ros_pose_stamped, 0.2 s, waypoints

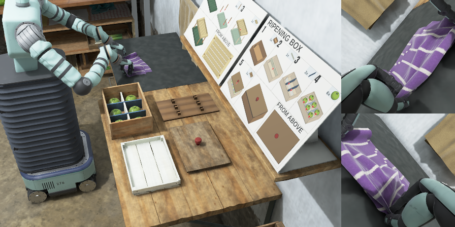R 508 -89 15, 9 2 -100, 98 15 9, 3, tips 14 24 104, 16 40 105, 4 40 104. L 497 88 15, 10 -1 -100, -99 11 -10, 3, tips 14 -30 104, 18 -46 105, 3 -46 106. Base. Camera 244 -1848 1149, 22 75 -63, 96 -28 0
right_pose: {position: {x: 0.5079, y: -0.0886, z: 0.0148}, orientation: {x: 0.649, y: 0.759, z: 0.037, w: 0.027}}
right_gripper: {position: 0.0032}
right_thumb: {thumb_x: 0.0137, thumb_y: 0.0239, thumb_z: 0.1042}
right_index: {index_x: 0.0156, index_y: 0.0397, index_z: 0.1045}
right_middle: {middle_x: 0.0043, middle_y: 0.0397, middle_z: 0.1036}
left_pose: {position: {x: 0.4973, y: 0.0885, z: 0.0151}, orientation: {x: -0.666, y: 0.744, z: -0.035, w: 0.034}}
left_gripper: {position: 0.0031}
left_thumb: {thumb_x: 0.0135, thumb_y: -0.0301, thumb_z: 0.1044}
left_index: {index_x: 0.0176, index_y: -0.0458, index_z: 0.1053}
left_middle: {middle_x: 0.0032, middle_y: -0.0459, middle_z: 0.1064}
base: {forward: 0.0000, left: 0.0000, turn_left: 0.000}

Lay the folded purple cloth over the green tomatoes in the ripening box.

right_pose: {position: {x: 0.5074, y: -0.0901, z: 0.0211}, orientation: {x: 0.649, y: 0.759, z: 0.033, w: 0.026}}
right_gripper: {position: 0.0000}
right_thumb: {thumb_x: 0.0150, thumb_y: 0.0454, thumb_z: 0.0974}
right_index: {index_x: 0.0158, index_y: 0.0259, index_z: 0.0974}
right_middle: {middle_x: 0.0040, middle_y: 0.0340, middle_z: 0.1016}
left_pose: {position: {x: 0.4957, y: 0.0889, z: 0.0224}, orientation: {x: -0.667, y: 0.744, z: -0.032, w: 0.030}}
left_gripper: {position: 0.0000}
left_thumb: {thumb_x: 0.0145, thumb_y: -0.0493, thumb_z: 0.0965}
left_index: {index_x: 0.0170, index_y: -0.0328, index_z: 0.0996}
left_middle: {middle_x: 0.0044, middle_y: -0.0349, middle_z: 0.1014}
base: {forward: 0.0001, left: 0.0000, turn_left: -0.001}
